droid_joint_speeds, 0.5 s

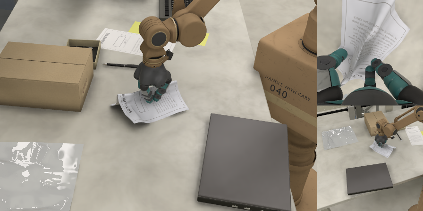R joints 23 53 136 0 90 -98, 606 -241 61, 0 0 -100, 25 97 0, 38, tips 0 -63 119, 12 7 121, -10 6 120. Torso joints 224. Camera 1387 549 910, -56 -54 -62, -72 69 4

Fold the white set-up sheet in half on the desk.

[0.00, 0.06, 0.05, 0.00, 0.00, -0.07, 0.72, 0.000, 0.011, 0.000, 0.000, 0.000, 0.000, 0.000, 0.000, 0.000, 0.000]
